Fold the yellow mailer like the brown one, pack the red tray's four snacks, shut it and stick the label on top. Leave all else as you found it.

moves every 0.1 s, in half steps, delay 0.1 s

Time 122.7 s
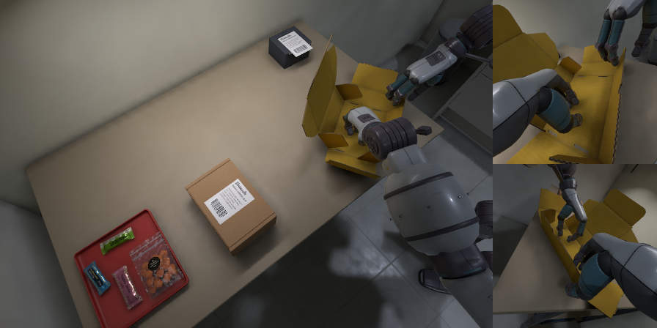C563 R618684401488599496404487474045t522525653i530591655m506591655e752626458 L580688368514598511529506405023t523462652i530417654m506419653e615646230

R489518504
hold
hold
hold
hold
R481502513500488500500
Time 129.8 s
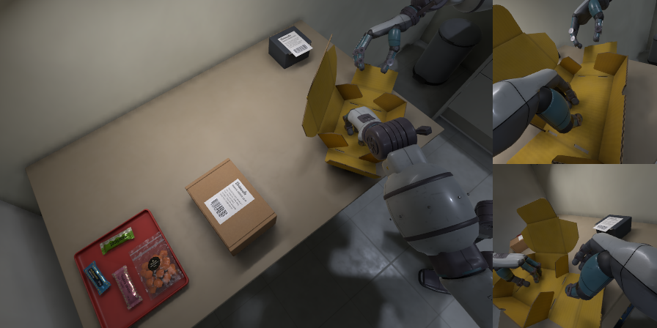C563 R598670427481564426404503528079t520509654i530612653m506604654e745617463 L580688368514598511529506405023t523462652i530417654m506419653e615646230

Rt500448478i500544481m500551482
Rt501468480m500535481
Ri500513491
Rt502493493m500508494
Rt501498497
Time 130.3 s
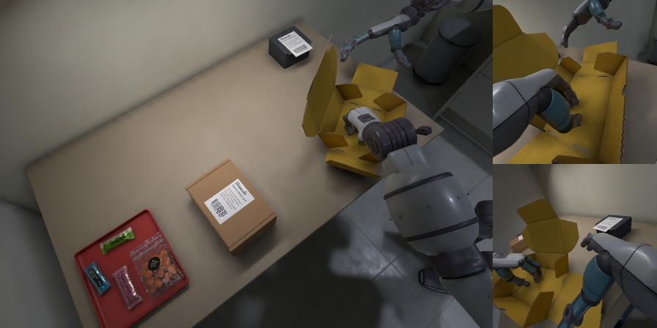C563 R598670427481564426404503528119t521457632i530659632m506659632e745617463 L580688368514598511529506405023t523462652i530417654m506419653e615646230

hold
R486522487496500498500t500499499
R467554461491498500500
R458574437488498501500e455564473
R460568429490498502500e458558472
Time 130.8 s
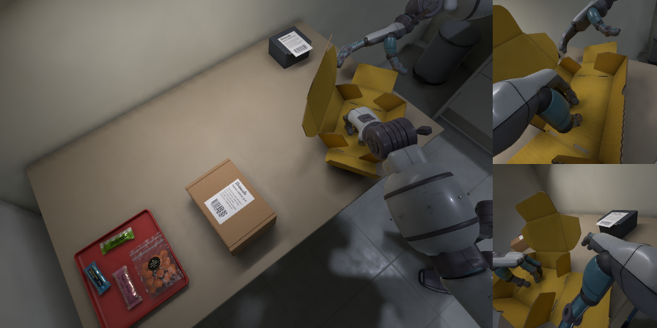C563 R593679419481561423404505527119t521456630i530660631m506661631e740625459 L580688368514598511530506405023t523462652i530417654m506419653e615646230

R469548429492498503500e468546474
R480538427493498501500e475538478
R499524436493500501500e492522488
R520514447495500502500e516508499
R529508460496504505500i502500500e530504501
